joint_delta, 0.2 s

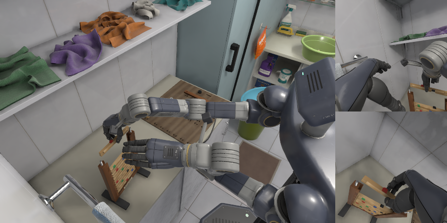R joints -7 89 -45 45 25 -95 53, 680 -8 1164, 3 8 -100, 95 -31 0, 10, tips 15 34 124, 24 59 125, 6 58 125, -10 42 56, -22 41 51. L joints -38 76 24 118 -33 -104 2, 511 125 1321, 62 -34 -71, -78 -34 -52, 96, tips 15 12 123, 21 -106 124, 4 -106 125, -13 -107 122, -28 -104 102. Torso joints 608. Base. Camera 379 486 1852, 13 -70 -70, -98 -18 0

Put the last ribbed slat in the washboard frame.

R511484493518508508497490t501510496i499494498m500495498r500500500l501499501 L500499500500500501500500 B500500500
